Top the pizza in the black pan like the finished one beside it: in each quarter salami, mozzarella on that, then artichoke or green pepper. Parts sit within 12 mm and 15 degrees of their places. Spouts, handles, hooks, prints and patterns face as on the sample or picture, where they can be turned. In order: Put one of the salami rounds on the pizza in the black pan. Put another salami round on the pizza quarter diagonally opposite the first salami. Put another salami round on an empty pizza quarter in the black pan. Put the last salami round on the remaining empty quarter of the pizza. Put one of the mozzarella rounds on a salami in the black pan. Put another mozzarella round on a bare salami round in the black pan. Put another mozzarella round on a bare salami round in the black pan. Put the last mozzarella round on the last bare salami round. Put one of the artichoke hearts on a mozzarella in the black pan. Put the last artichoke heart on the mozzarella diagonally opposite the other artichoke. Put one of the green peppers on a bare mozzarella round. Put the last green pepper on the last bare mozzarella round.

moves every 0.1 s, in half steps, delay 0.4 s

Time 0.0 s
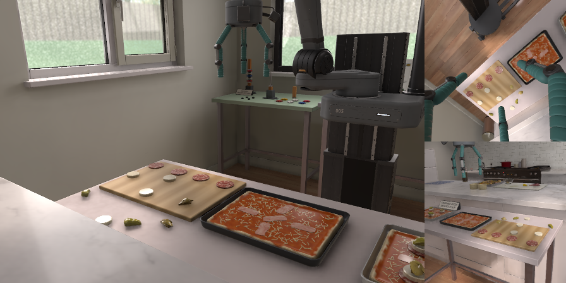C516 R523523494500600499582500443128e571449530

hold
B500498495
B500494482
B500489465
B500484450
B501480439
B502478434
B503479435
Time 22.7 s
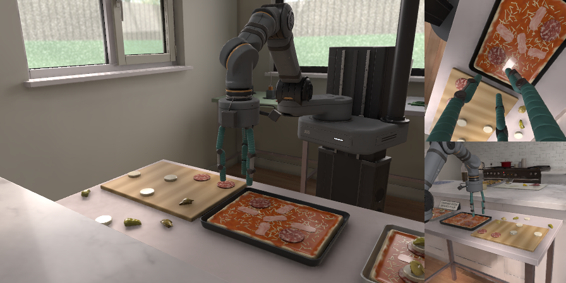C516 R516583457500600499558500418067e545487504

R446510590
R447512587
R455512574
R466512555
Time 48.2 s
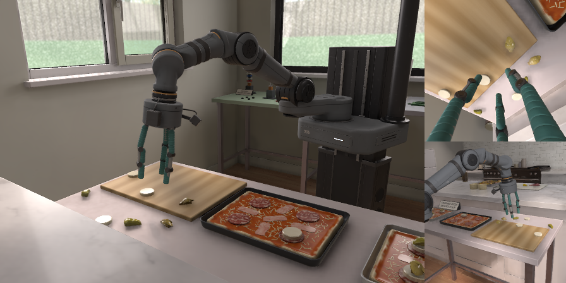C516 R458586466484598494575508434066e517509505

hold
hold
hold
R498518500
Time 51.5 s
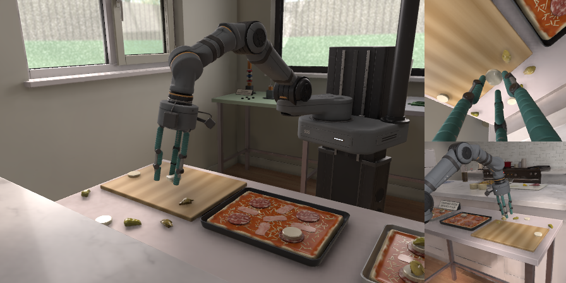C516 R476585460481598493576510436046e531494505

R597502465
R597502465
R597502465
R598504467
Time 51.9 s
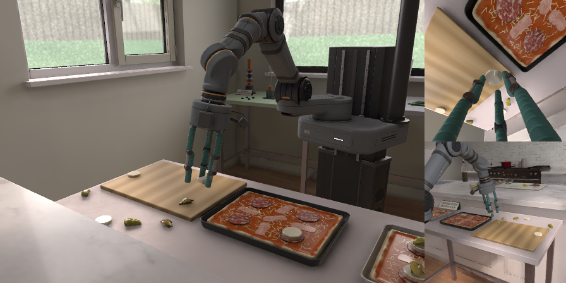C516 R495584454481598493576510436046e540489503

R597506465
R597510465
R597510465
R598510467
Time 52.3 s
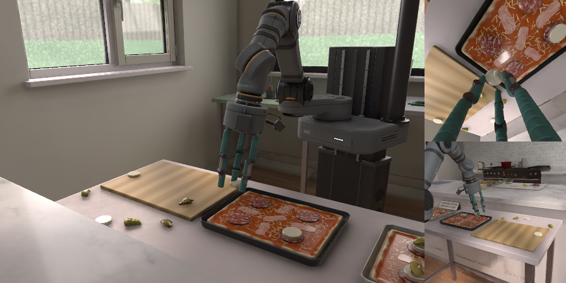C516 R519585445481598493576510436046e554485498

R594510468500498500500
R578512473
R557512479
R530512488
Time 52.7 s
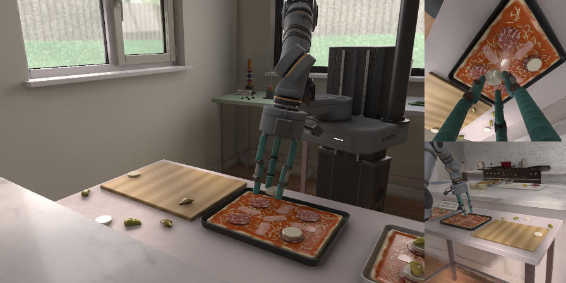C516 R540587438482598493576510436046e565485492

R511512494
R502508498
hold
hold
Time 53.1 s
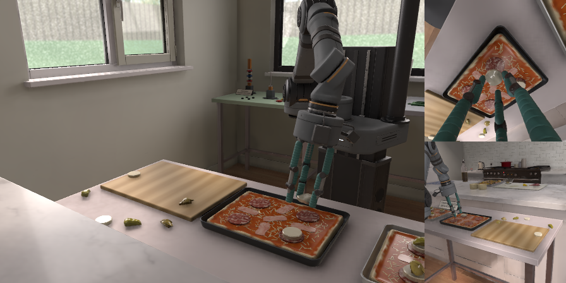C516 R555589432481598493576510436046e572486487

R498510500
R498518500
R498522498
R498520498
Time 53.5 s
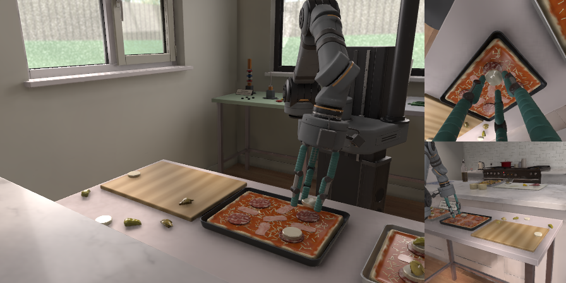C516 R556591432482598493576510436046e572487487

R496514499
R498510500500500500517
hold
hold
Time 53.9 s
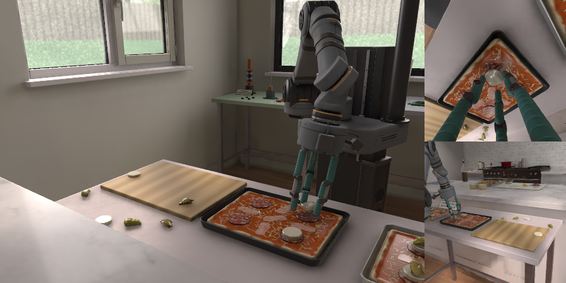C516 R555594432482598493576510436046e571488485

hold
hold
hold
R500498500
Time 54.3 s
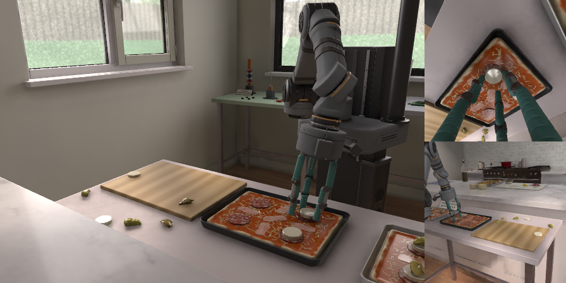C516 R555596432482598493576510436054e571489484

R502484502
R505466503
R498444511
R482434522500500500504
R448454538
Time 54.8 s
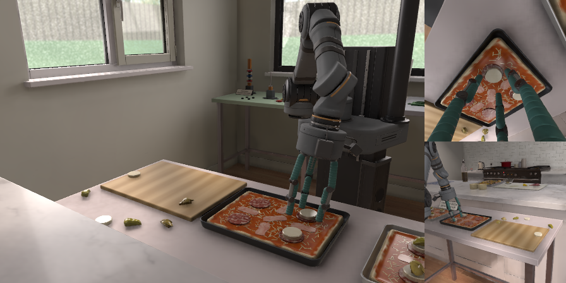C516 R555596432482598493576510436063e571488485

R418480552
R405494557500502502500
R405494557
R405494557e452500546
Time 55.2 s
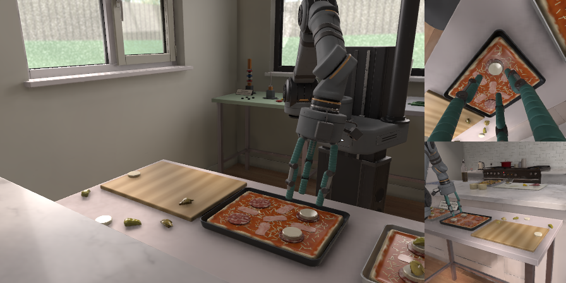C516 R553584435482598492577509436067e569482493

R405494557
R403496559
R405496557
R407498554
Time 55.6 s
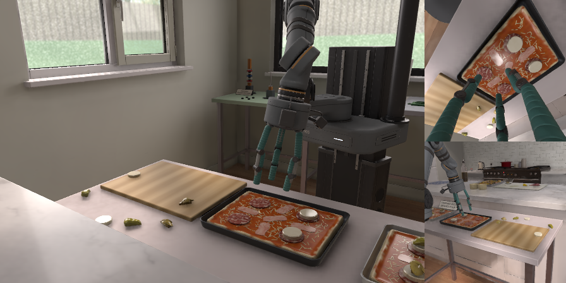C516 R533582447481598493576510436067e559481504

R405500555
R405502557500502502500
R405502557
R405502557
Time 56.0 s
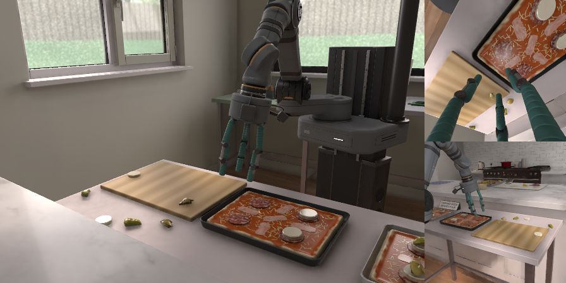C516 R514581458481598493576510436067e552481510

R405502557498500502500
R405504557
R405504557
R405506557
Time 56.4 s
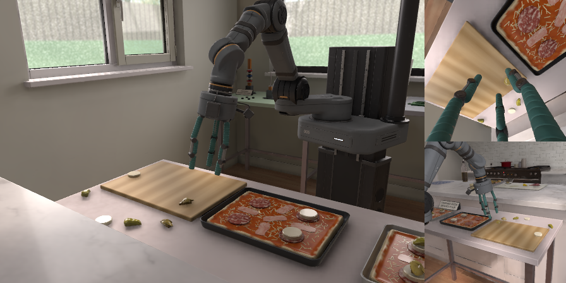C516 R493581470480598493575511435067e542483517

R405508557
R405510555
R405512555499502504500
R405512557
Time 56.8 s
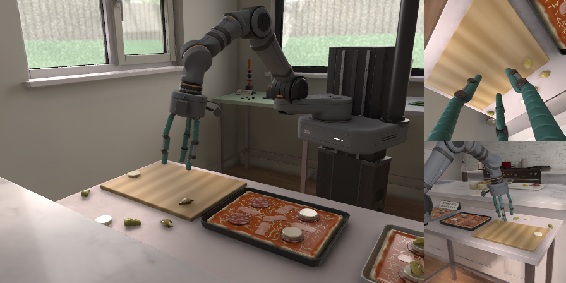C516 R470582484480598492576511435067e527489523

R407510556
R419510546
R437510532
R463510517
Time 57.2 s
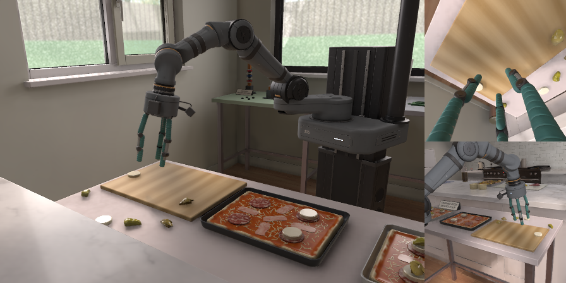C516 R449584496479597492575511435067e515500528

R483510505
R494506499
hold
hold
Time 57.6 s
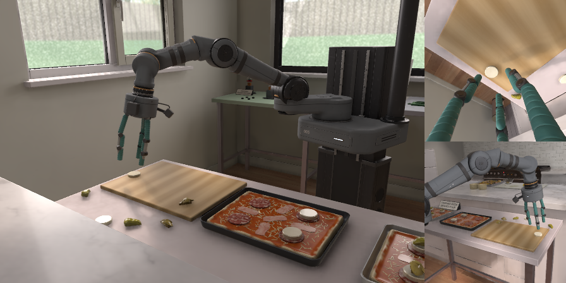C516 R435587505479597492575511435067e506510530

hold
R500516498
R497532496
R495542497
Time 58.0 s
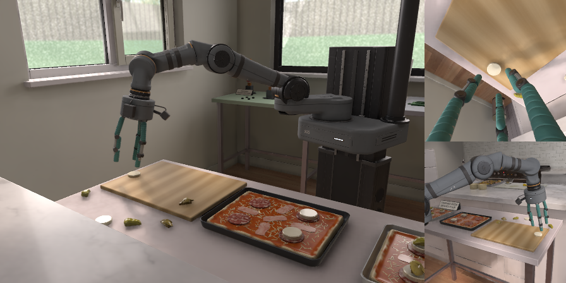C516 R433588506478597492575512435067e505513530

R493538497
R495528497
R495516497
R498506498
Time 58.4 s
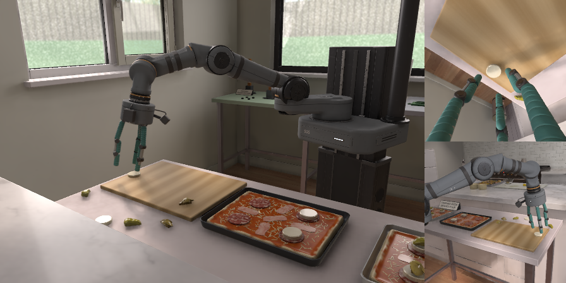C516 R432594506478597492575512435067e504515530

hold
hold
R500500500500500500479
hold
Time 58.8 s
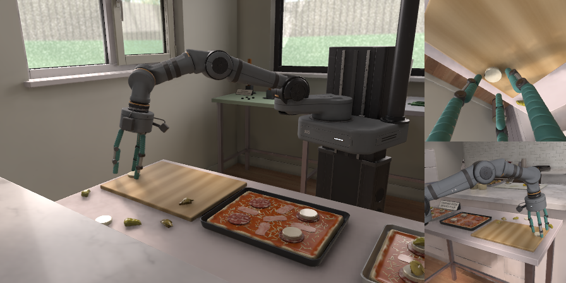C516 R431598505478597492575512435067e503518529

hold
hold
hold
R500500500500500500497
hold
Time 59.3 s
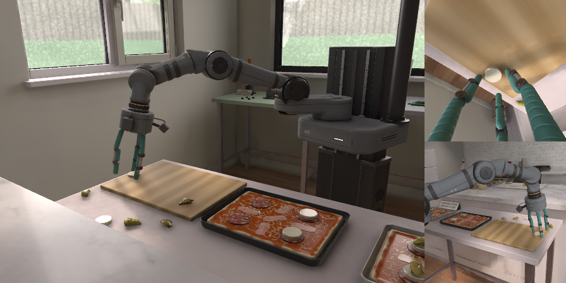C516 R431598505478597492575512435063e503518529

hold
hold
hold
R500484500
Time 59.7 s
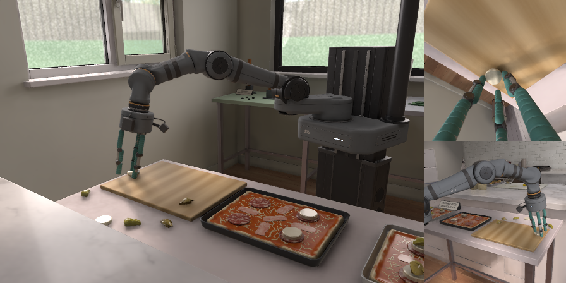C516 R431598505478597492575512435046e503518529

R504464497
R519448482
R540446464
R562460443
R579480432e550442476
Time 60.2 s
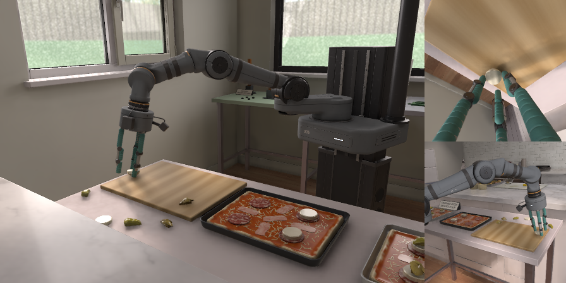C516 R432594505478597492575512435046e504516529

R583490425
R582492427
R583494425
R585496425
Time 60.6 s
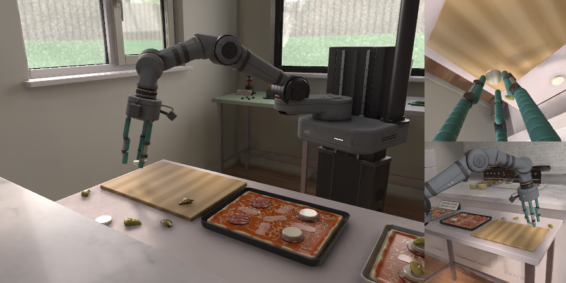C516 R444586494477597492575512435046e513503525

R583496425
R581498425
R583502425
R583502425
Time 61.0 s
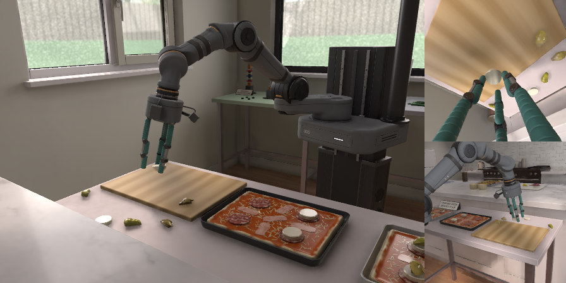C516 R460585480477597492575512435046e521497519

R583502425
R583504425
R582510427
R581512425
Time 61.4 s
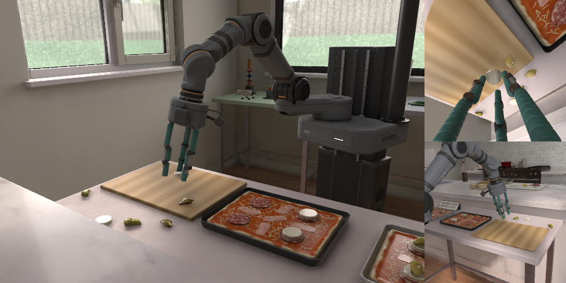C516 R478585463478597492575512435046e531492511

R581512425
R582512427
R570510438e533516459
R554510451
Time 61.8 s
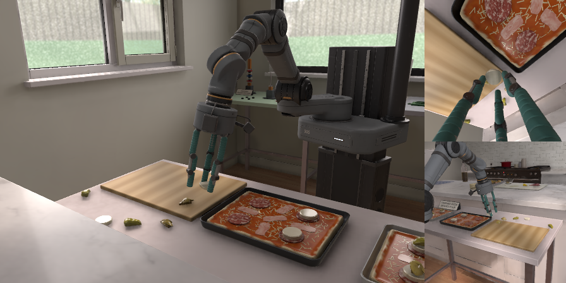C516 R498586445478597492575511434046e543492498

R529512472
R510514486
R499510496
hold
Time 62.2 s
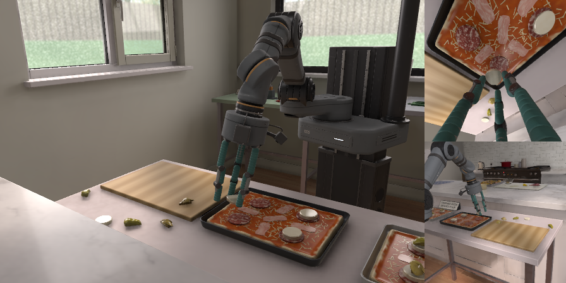C516 R513589432478597492575512434046e550495488

hold
R498508500
R496518499
R494522499
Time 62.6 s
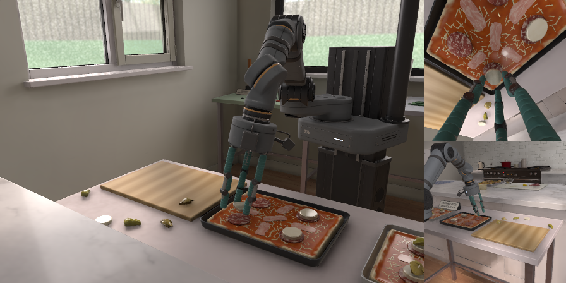C516 R515591430478597492575511435046e551496486

R494520499500500502500
R496514499
R498508498500500500518
R500504500
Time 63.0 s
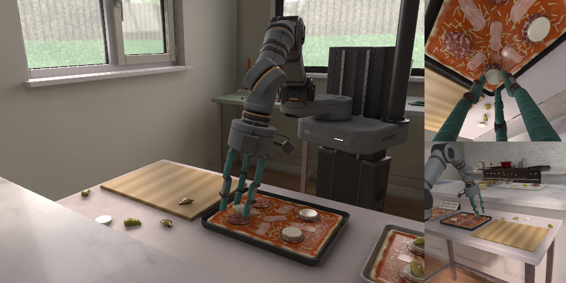C516 R514593430478597492575511435046e550497486

hold
hold
hold
hold
